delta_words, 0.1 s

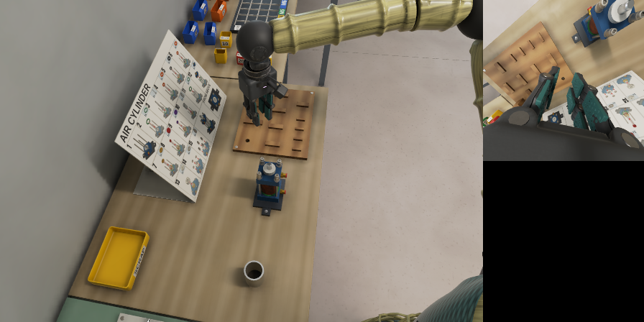R -1 737 656, 0 100 1, -86 1 -51, 26. Base. Camera 921, -5 83 56, 100 7 0

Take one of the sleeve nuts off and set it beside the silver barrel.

R down 1 near 56 tipnear 1 cw 11 B500500500
